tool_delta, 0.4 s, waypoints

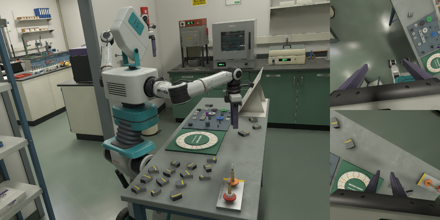R 297 533 1232, 0 100 0, -5 0 -100, 38. L -152 242 2000, 0 100 0, 74 0 -67, 128. Base. Camera 1519, -3 32 95, 100 10 0

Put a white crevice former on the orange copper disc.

R504347505501500500500 L500500500 B500500500
